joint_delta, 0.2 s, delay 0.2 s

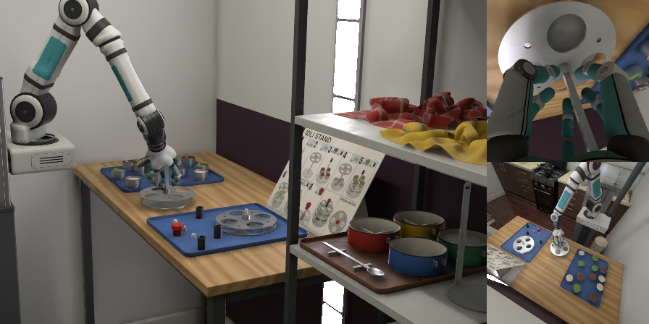R joints 36 21 131 54 37 -131, 457 -135 86, 33 36 -87, 58 65 49, 44, tips 0 -32 147, 28 -9 146, 17 24 147, -17 24 146, -28 -9 146. Torso joints 724. Base. Camera -348 -2232 707, 45 86 -24, 89 -46 2

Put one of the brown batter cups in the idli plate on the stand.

R366441410219527856521t500491499i512496500m507509500r493509500l488496500 B500500500
